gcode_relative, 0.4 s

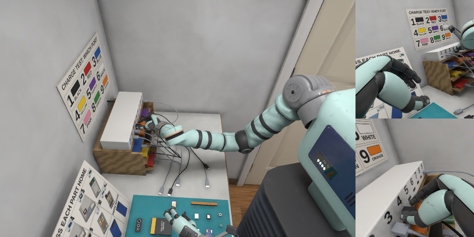R 539 -465 195, 83 -30 -47, -31 -95 5, 9, tips 15 25 105, 12 55 106, 5 37 53. L 453 -66 208, 3 -72 -69, -78 42 -47, 26, tips 13 -20 104, 18 -58 105, 4 -58 105. Base. Camera 509 192 875, -14 -69 -71, -98 19 0

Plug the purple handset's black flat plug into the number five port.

T1 G91 G1 X-13.1 Y3.9 Z21.0 A0.0 B0.0 C0.0 S7.3
T1 M100 (thumb) -2.6 0.7 -1.0
T1 M100 (index) 0.5 -0.3 -0.9
T1 M100 (middle) 0.0 -1.1 6.0
T2 G91 G1 X0.0 Y0.0 Z0.0 A0.0 B0.0 C0.0 S26.1
